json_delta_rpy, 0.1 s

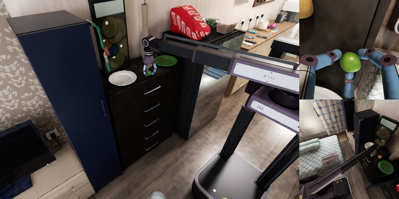R 269 -818 1052, 0 0 -100, 31 95 0, 35, tips 0 -25 147, 23 13 147, -23 13 147. Camera 980 62 1719, -49 -60 -64, -77 63 -1

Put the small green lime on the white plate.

{"arm": {"grip": 0.13, "thumb": {"thumb_x": 0.0, "thumb_y": 0.5, "thumb_z": -1.1}, "index": {"index_x": -1.7, "index_y": -1.1, "index_z": -1.7}, "middle": {"middle_x": 2.0, "middle_y": -0.9, "middle_z": -1.6}}}
